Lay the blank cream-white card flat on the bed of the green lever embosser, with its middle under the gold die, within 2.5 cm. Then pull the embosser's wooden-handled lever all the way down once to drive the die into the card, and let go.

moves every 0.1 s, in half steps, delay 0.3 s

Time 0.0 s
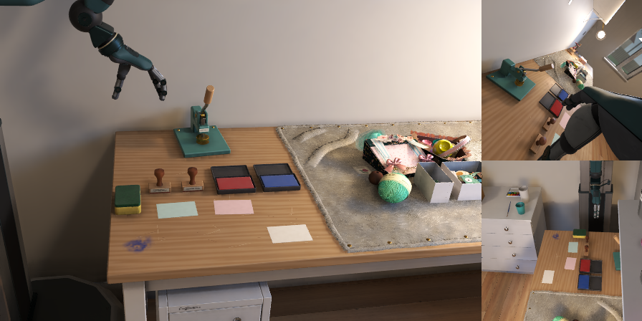C529 R440630564500600500598500520096t515488623i521606624m504606625e455500563

hold
Rt500499499i500502499
Rt500492497i500509496m500505498
Rt498485492i500513492m500514492
Rt499480487i500521486m500518487
Rt500484487i500518485m500518486
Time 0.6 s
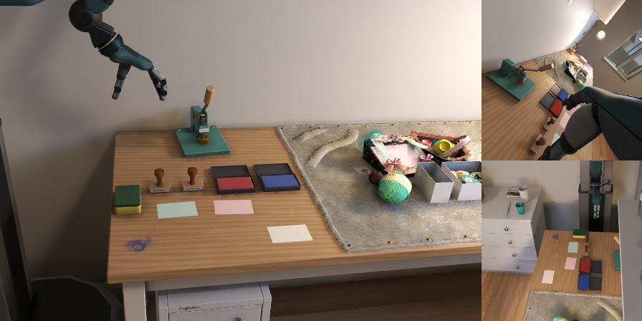C529 R440630564500600500598500520096t515488623i521606624m504606625e455500563

Rt500490490
Rt501494494m500506495
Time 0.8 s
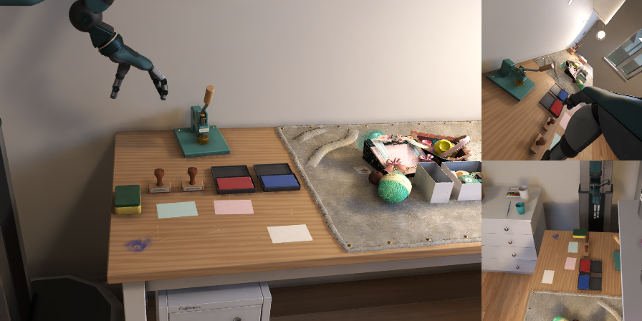C529 R440630564500600500598500520096t514478618i521614620m504615621e455500563

hold
Rm500501499
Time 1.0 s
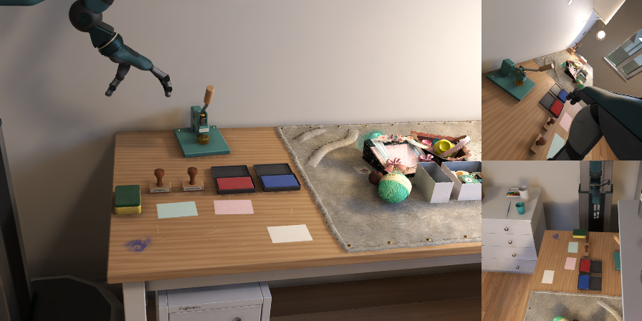C529 R440630564500600500598500520096t514467610i521627610m504626611e455500563

R509498493502506501500
R521492486503514503500
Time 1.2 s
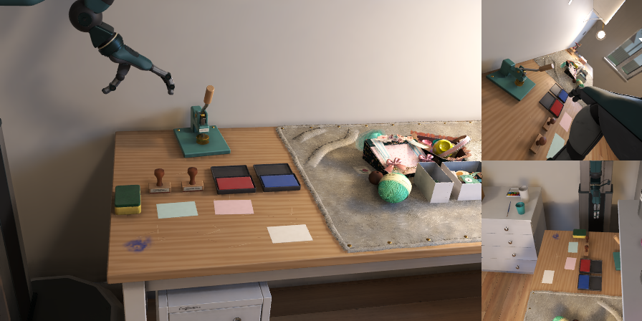C529 R440630564500600500598500520096t515464607i521630607m504630609e455500563

R537488475507522504500
R549484466510530506500
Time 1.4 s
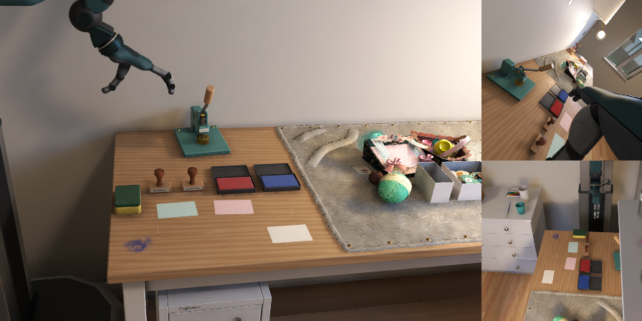C529 R441630564500600501598500519096t515464606i521630607m504630608e455500562

R555480460510534508500
R559478457510536508500
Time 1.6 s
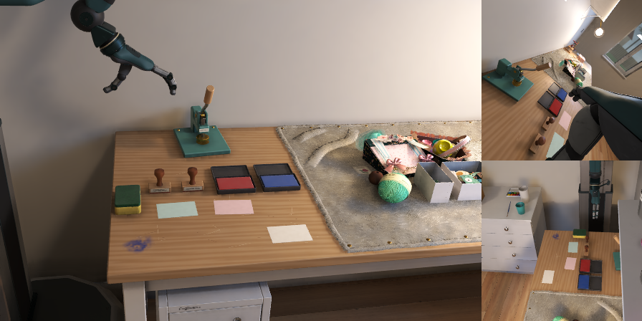C529 R443629562499600502599501513096t515464606i521630607m504630608e454496559

R562478454512536505500
R561478452512536505500
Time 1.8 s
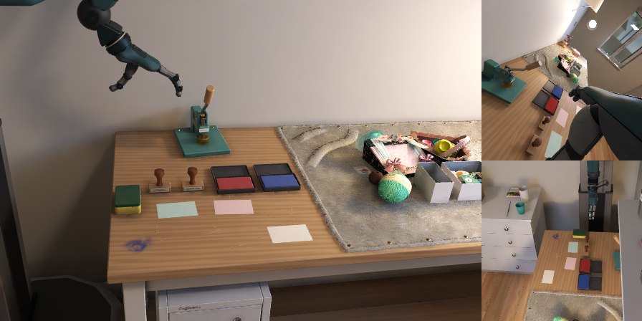C529 R449628559497600507600503501096t515464606i521630607m504630608e453491553

R565478451512534505500
R567478450512534507500
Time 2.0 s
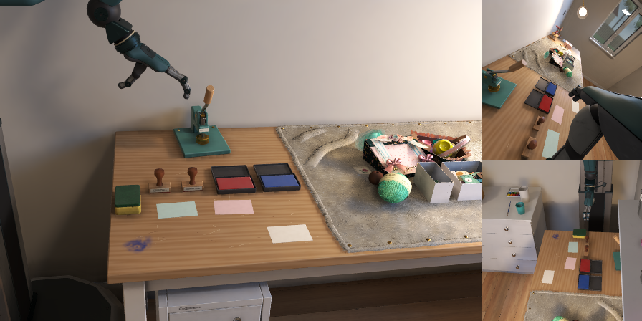C529 R455625555495599511599506488096t515464606i521630607m504630608e451486548

R569476448512534507500
R569476448512534505500
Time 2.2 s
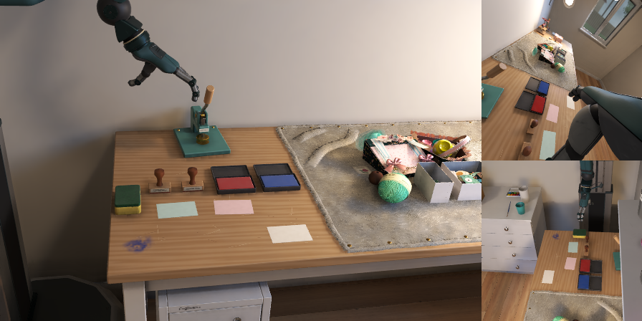C529 R462623550495598517597509476096t515464606i521630607m504630608e449481543

R570476446514534505500
R573476443514536505500
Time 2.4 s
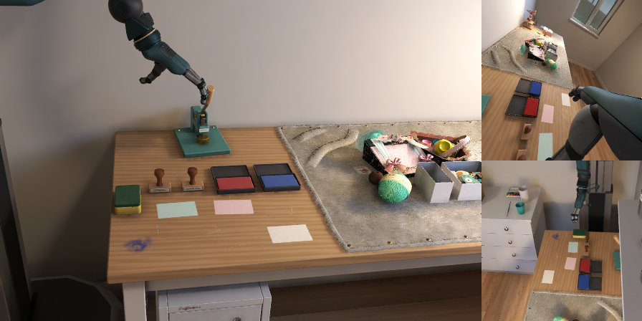C529 R469621545495597522592513464096t515464606i521630607m504630608e447478539

R577476441514536505500
R579478441514534505500
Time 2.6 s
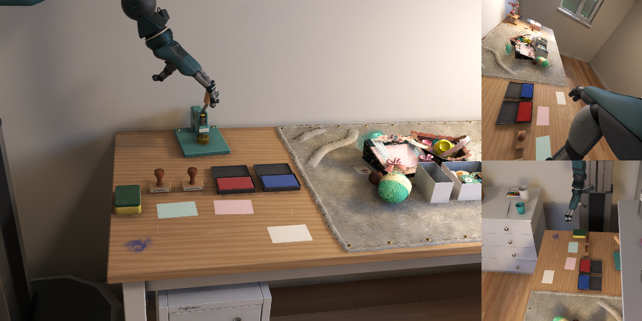C529 R476618540496596527587516453096t515464606i521630607m504630608e445475536

R579480439514534505500
R580480437514534505500
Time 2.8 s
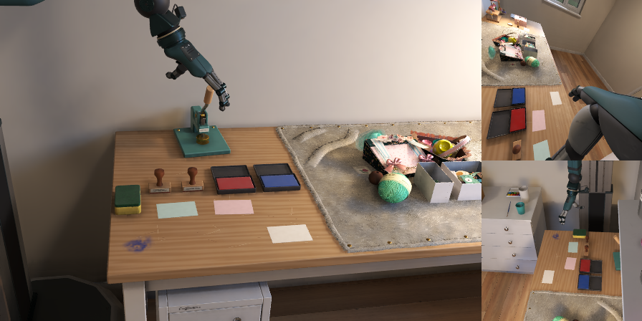C529 R484616535499595533579521443096t515464606i521630607m504630608e444474533

R584480435513534503500
R586482435513534503500
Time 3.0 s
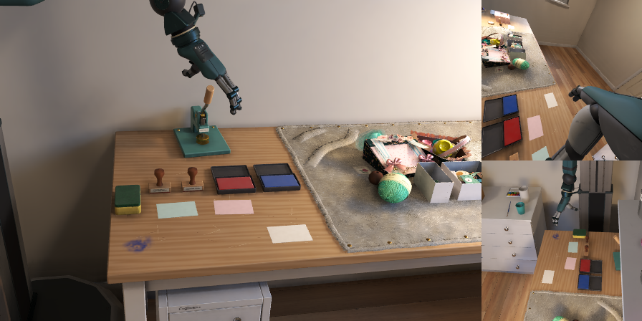C529 R493613529501593537571525435096t515464606i521630607m504630608e443475531

R588486434513534503500
R590488434511532503500
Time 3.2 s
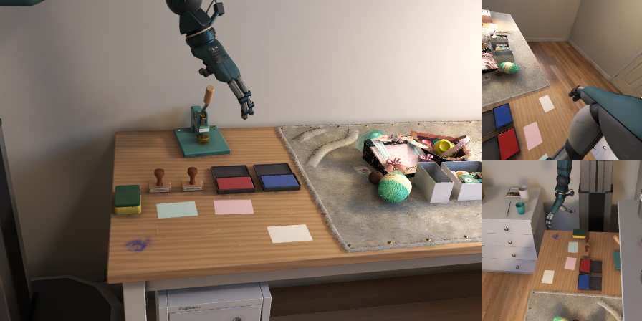C529 R502611523505591542562530427096t515464606i521630607m504630608e444476528

R588492434511532503500
R588494434511532503500
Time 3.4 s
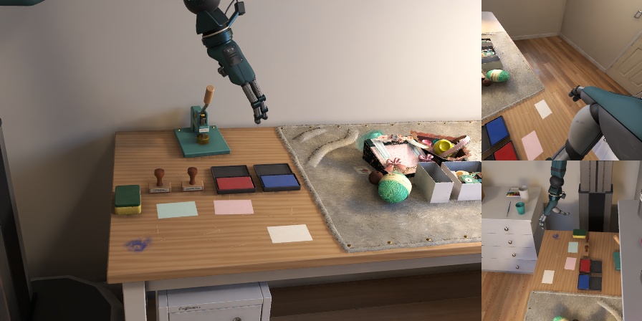C529 R511609516509589545552535422096t515464606i521630607m504630608e445480525

R588496434511530503500
R586496437509528502500
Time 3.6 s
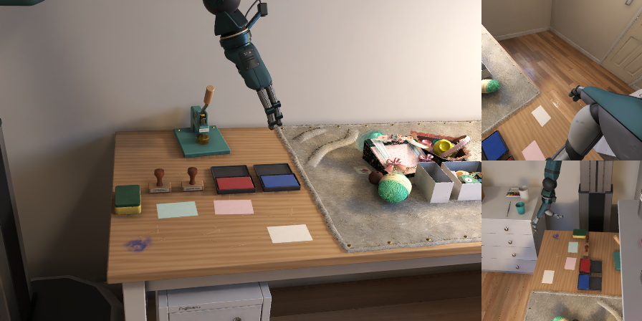C529 R521608510513587548542539418096t515464606i521630607m504630608e447485523

R574496446509524502500
R555496460506518500500
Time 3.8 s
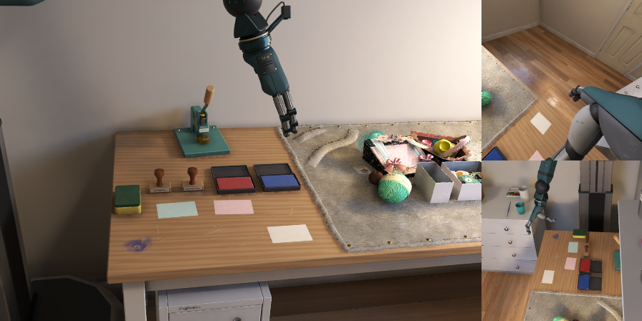C529 R531608503517585550531544415096t515464606i521630607m504630608e450493520

R532498475502512499500
R514498490
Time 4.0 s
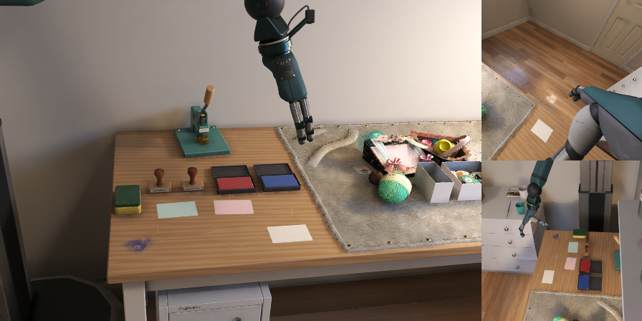C529 R540607497521583551522547414096t515464606i521630607m504630608e452501518

hold
R500498500499500498500
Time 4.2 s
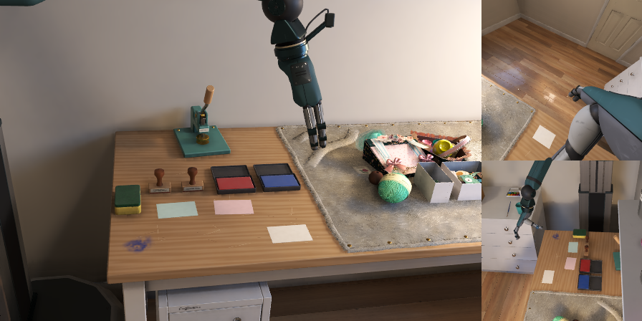C529 R545607493523583551516549414096t515464606i521630607m504630608e453507517

hold
hold
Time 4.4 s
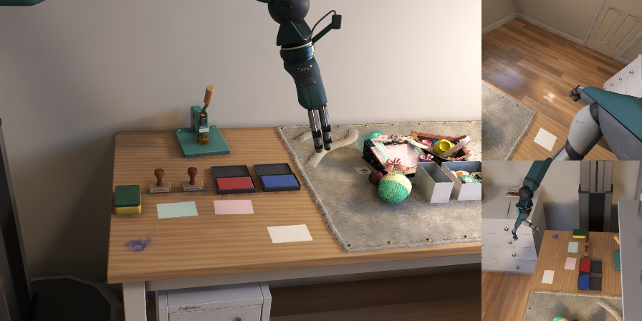C529 R546607492524582551515549414096t515464606i521630607m504630608e453507517

R500502500
R500508500e500510500
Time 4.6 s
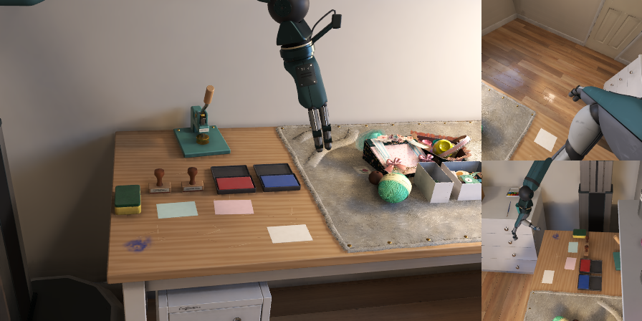C529 R546607492525582551515549414096t515464606i521630607m504630608e453507517

R500516500
R500524500e500524500
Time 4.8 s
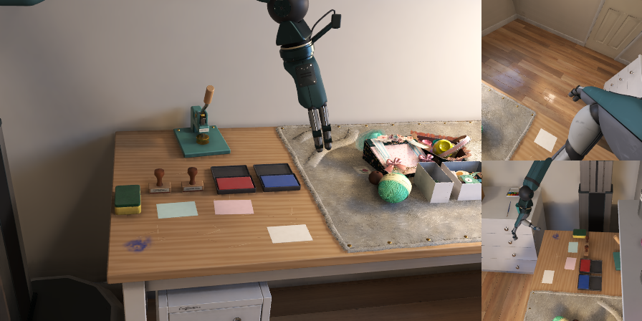C529 R546607492525582551515549414096t515464606i521630607m504630608e453507517

R500530500e500530500
R498538501e500540500
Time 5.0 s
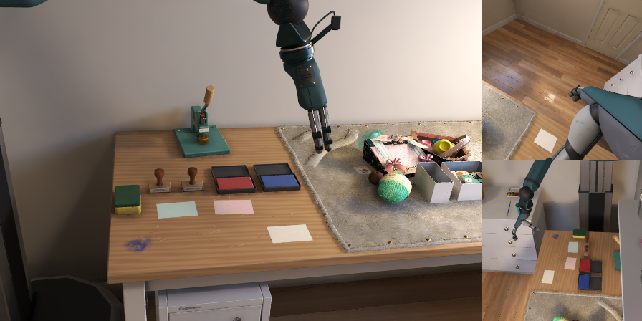C529 R546609492525582551515549414096t515464606i521630607m504630608e453509517

R500542500e500544500
R500550500e500550500
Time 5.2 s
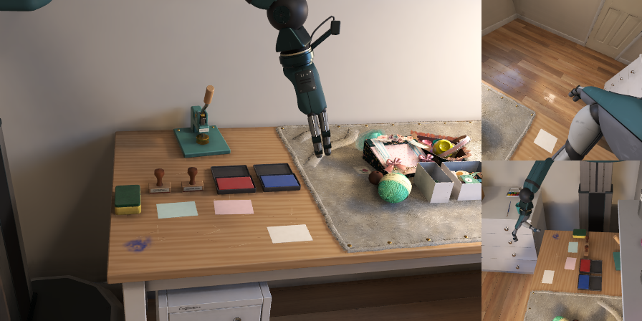C529 R546612492525582551515549414096t515464606i521630607m504630608e453512517

R500556500e502556499
R500556500e502554499
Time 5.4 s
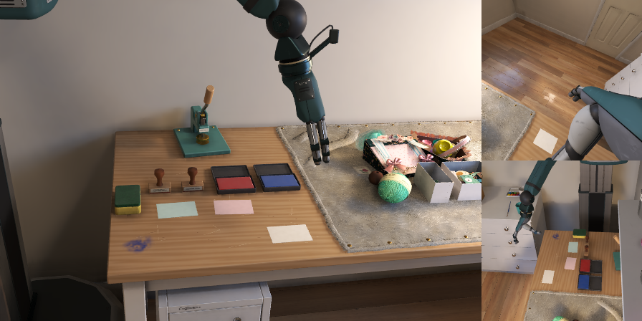C529 R546617492525582551515549414096t515464606i521630607m504630608e453517517

R500550500e500548500
R500544500e500544500
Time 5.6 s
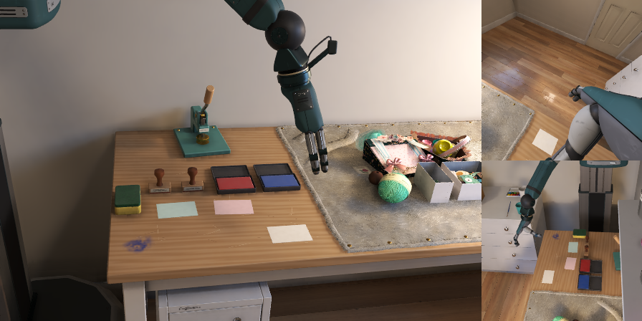C529 R546623492525582551515549414096t515464606i521630607m504630608e453522517

R500542500e500542500
R500540500e500540500
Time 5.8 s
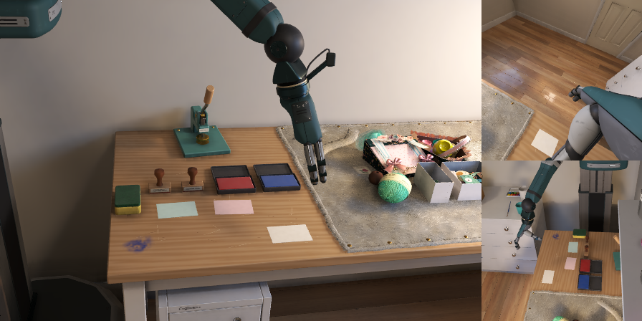C529 R546628492525582551515549414096t515464606i521630607m504630608e453528517

R500538500e500540500
R500540500e500542500
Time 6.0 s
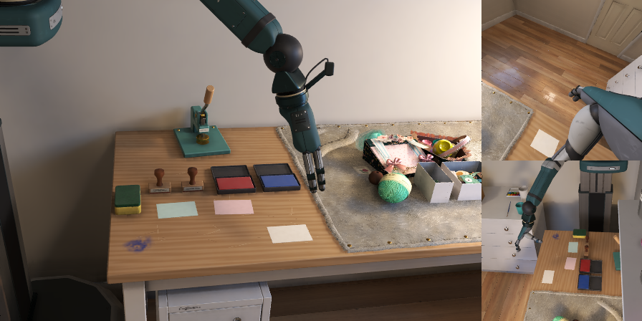C529 R546633492525582551515549414096t515464606i521630607m504630608e453532517

R500544500e500546500
R500548500e500546500
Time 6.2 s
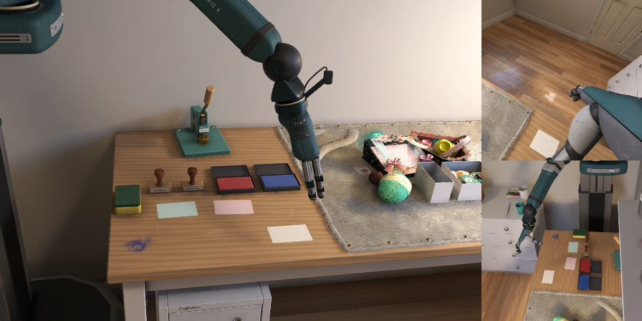C529 R546637492525582551515549414096t515464606i521630607m504630608e453537517

R500540500e500540500
R500540500e500540500
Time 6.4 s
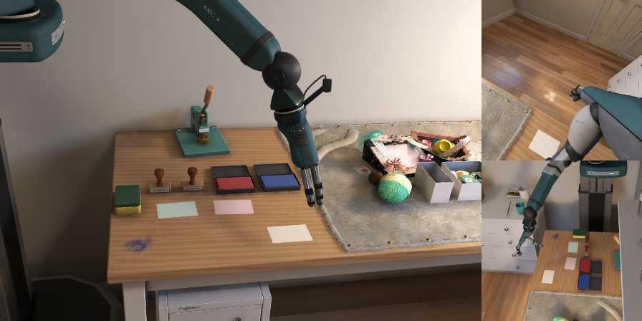C529 R546642492525582551515549414096t515464606i521630607m504630608e453541517

R500542500e500542500
R500538500e500538500
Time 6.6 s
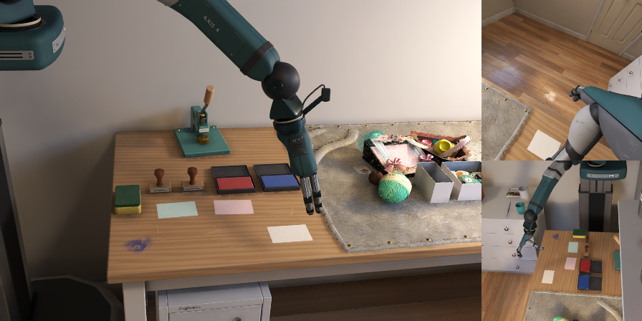C529 R546646492525582551515549414096t515464606i521630607m504630608e453546517

R500536500e500536500
R500536500e500538500
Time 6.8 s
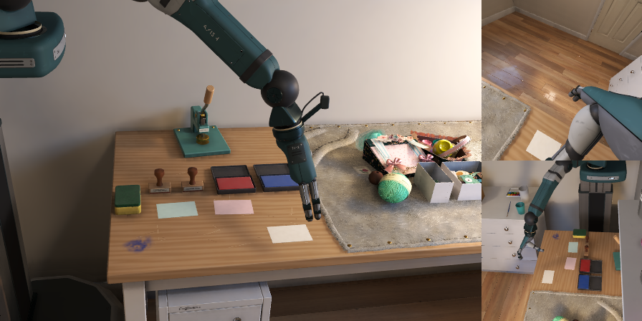C529 R546651492525582551515549414096t515464606i521630607m504630608e453550517

R500538500e500540500
R500542500e500542500
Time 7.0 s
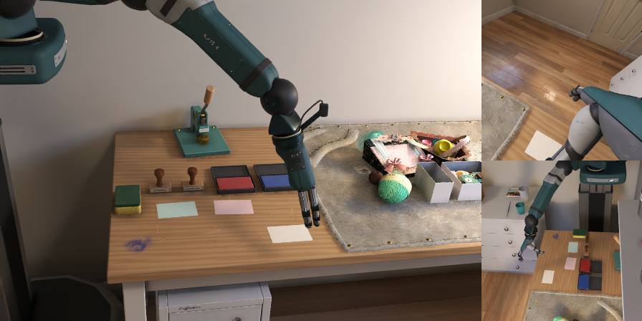C529 R546654492525582551516549414096t515464606i521630607m504630608e453554517

R498544501e500544500
R500544500e500544500
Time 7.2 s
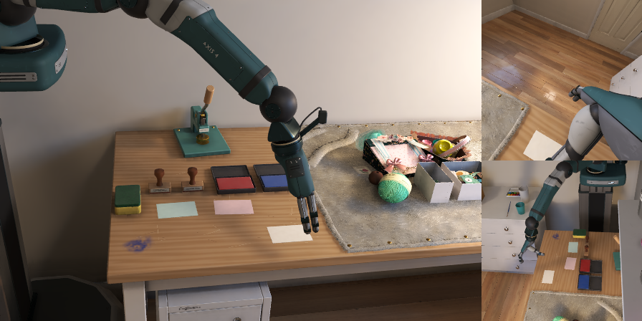C529 R546658492525582551515549414096t515464606i521630607m504630608e453558517

R500542500e500544500
R500544500e500544500
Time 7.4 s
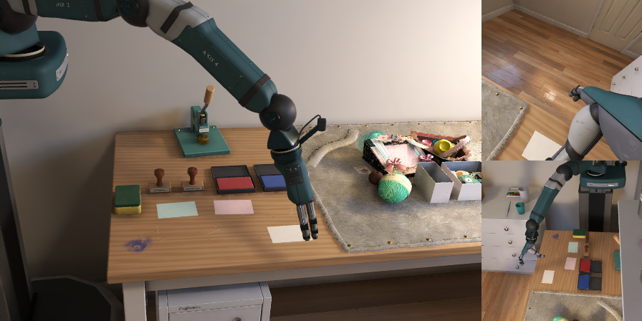C529 R546663492525582551515549414096t515464606i521630607m504630608e453563517

R500542500e500542500
R500540500e500540500
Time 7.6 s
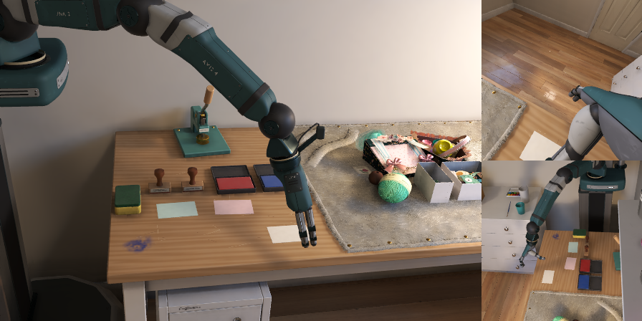C529 R546668492525582551515549414096t515464606i521630607m504630608e453568517

R500540500e500540500
R500538500e500540500
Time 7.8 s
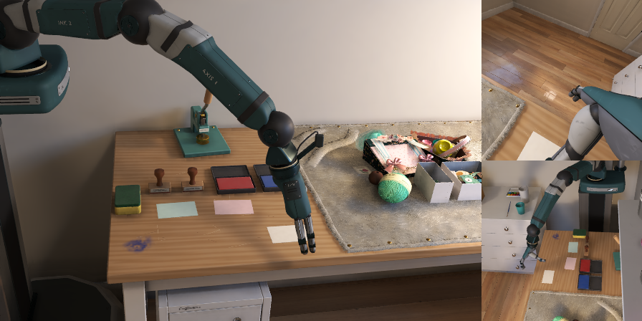C529 R546672492525582551515549414096t515464606i521630607m504630608e453572517

R500542500e500542500
R500540500e500540500
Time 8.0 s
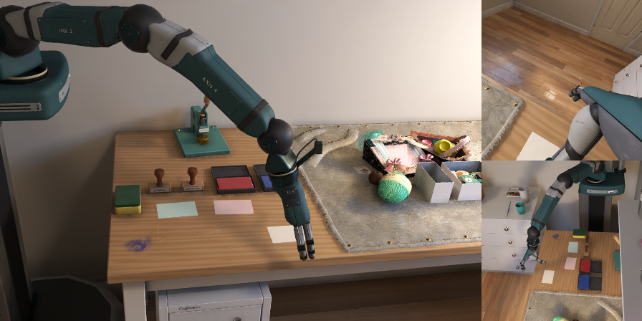C529 R546677492525582551515549414096t515464606i521630607m504630608e453577517

R500538500e500538500
R500532500e498534501
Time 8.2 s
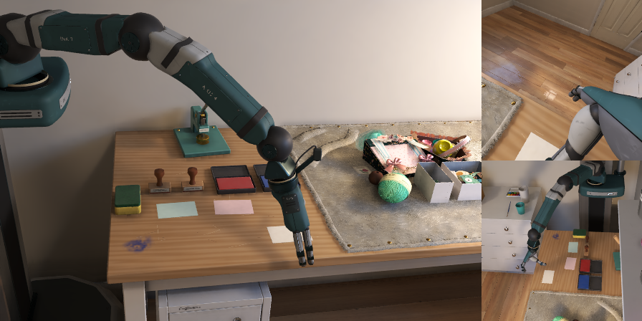C529 R546681492525582551515549414096t515464606i521630607m504630608e453581517

R498526501e498530501
R500518500
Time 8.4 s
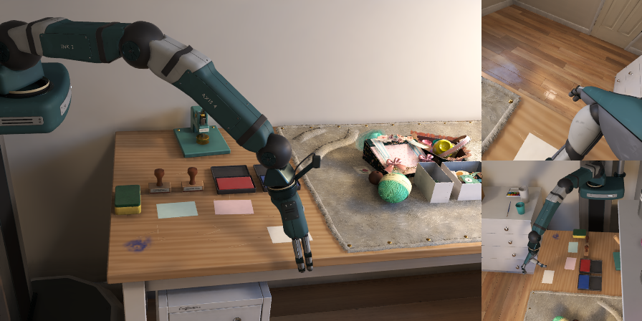C529 R546685492525582551516549414096t515464606i521630607m504630608e453585517

R500510500
hold
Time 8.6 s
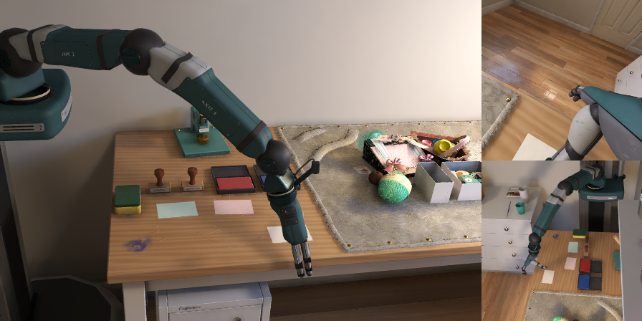C529 R546688492525582551515549414096t515464606i521630607m504630608e453588517

hold
hold
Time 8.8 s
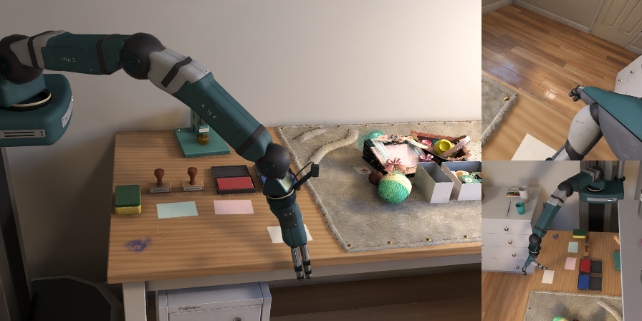C529 R546689492525582551516549414096t515464606i521630607m504630608e453589517

R499520502
R499542504500498500500
